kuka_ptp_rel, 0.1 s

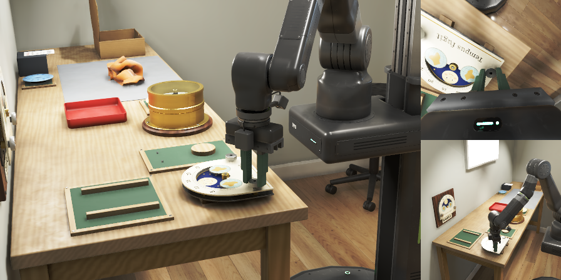R joints -50 46 88 0 46 -166, 431 343 50, 0 0 -100, -60 80 0, 24. Torso joints 503. Base. Camera 803 1441 564, -23 -91 -35, -96 26 -4

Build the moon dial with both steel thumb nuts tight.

PTP_REL {A1 -0.03, A2 0.13, A3 -0.02, A4 -0.05, A5 -0.04, A6 11.56}
GRIP(0.0)
